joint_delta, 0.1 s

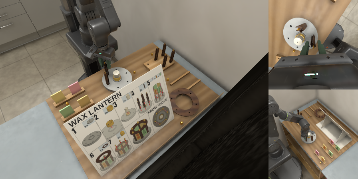R joints 5 22 114 0 43 55, 384 -93 113, 1 0 -100, -86 -50 -1, 30. Torso joints 462. Base. Camera 944 -339 760, -44 35 -83, 61 79 1

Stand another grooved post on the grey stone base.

R500493497501510499500
